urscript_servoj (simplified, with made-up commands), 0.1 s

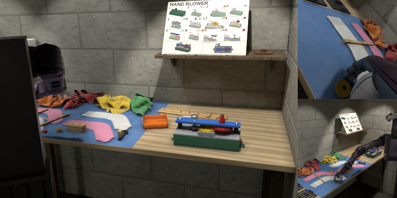R joints 63 8 -94 69 29 -72 93, 569 24 15, 0 0 -100, 96 -27 0, 42, tips 13 12 104, 19 67 105, 5 67 105, -8 34 55, -18 33 50. Torso joints 707. Base. Camera -992 -178 579, 91 -29 -29, -31 -95 -4
servoj([1.1036, 0.1371, -1.6447, 1.2078, 0.4995, -1.2619, 1.6227])
rq_move(121)
set_thumb([0.013, 0.012, 0.104])
set_index([0.019, 0.067, 0.105])
set_middle([0.005, 0.067, 0.105])
set_ring([-0.008, 0.034, 0.055])
set_little([-0.018, 0.033, 0.050])
set_torso([0.707])
set_base([0.000, 0.000, 0.0000])

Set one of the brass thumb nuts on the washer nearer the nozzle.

servoj([1.1010, 0.1356, -1.6454, 1.2062, 0.4964, -1.2602, 1.6252])
set_thumb([0.013, 0.012, 0.105])
set_ring([-0.009, 0.034, 0.055])
set_little([-0.018, 0.033, 0.049])
set_base([0.000, 0.000, 0.0003])
